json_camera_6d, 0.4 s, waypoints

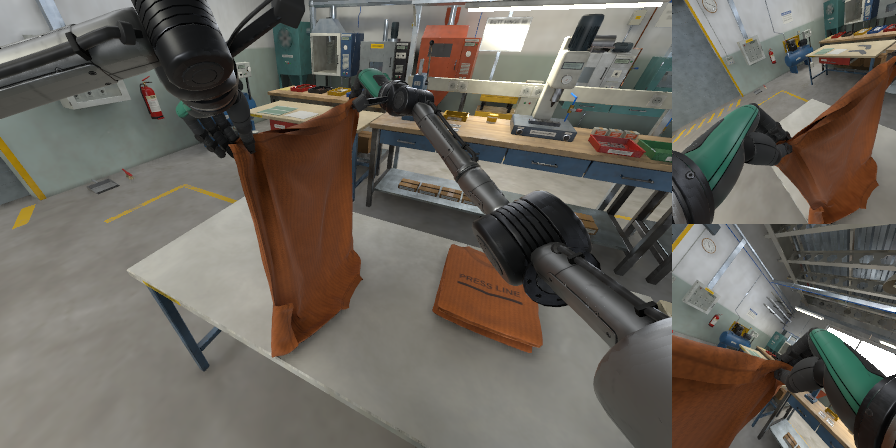R 50 -325 689, -33 7 94, -23 -97 -1, 0, tips 16 39 124, 22 52 126, 3 48 125, -13 47 121, -27 49 109. L -139 -128 411, 14 47 87, 63 63 -45, 0, tips 14 -43 124, 22 -51 126, 3 -48 126, -12 -47 121, -28 -49 110. Base. Head -11 36. Camera 713, 0 -81 -59
{"right": {"position": [0.050, -0.325, 0.689], "rotation": [-0.914, 0.224, -0.337, -0.233, -0.972, -0.012], "gripper": 0.000, "thumb": [0.016, 0.039, 0.124], "index": [0.022, 0.052, 0.126], "middle": [0.003, 0.048, 0.125], "ring": [-0.013, 0.047, 0.121], "little": [-0.027, 0.049, 0.109]}, "left": {"position": [-0.139, -0.128, 0.411], "rotation": [0.764, -0.612, 0.206, 0.629, 0.634, -0.449], "gripper": 0.000, "thumb": [0.014, -0.043, 0.124], "index": [0.022, -0.051, 0.126], "middle": [0.003, -0.048, 0.126], "ring": [-0.012, -0.047, 0.121], "little": [-0.028, -0.049, 0.110]}, "base": [0.000, 0.000, 0.000], "head": [-0.200, 0.630]}

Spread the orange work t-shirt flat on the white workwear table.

{"right": {"position": [0.054, -0.325, 0.689], "rotation": [-0.914, 0.222, -0.340, -0.231, -0.973, -0.012], "gripper": 0.000, "thumb": [0.022, 0.082, 0.097], "index": [0.018, 0.024, 0.111], "middle": [0.006, 0.035, 0.118], "ring": [-0.013, 0.047, 0.122], "little": [-0.027, 0.050, 0.109]}, "left": {"position": [-0.135, -0.128, 0.411], "rotation": [0.765, -0.610, 0.208, 0.629, 0.636, -0.447], "gripper": 0.000, "thumb": [0.021, -0.085, 0.096], "index": [0.018, -0.024, 0.112], "middle": [0.006, -0.034, 0.117], "ring": [-0.012, -0.047, 0.121], "little": [-0.028, -0.048, 0.110]}, "base": [0.000, 0.000, 0.000], "head": [-0.199, 0.630]}
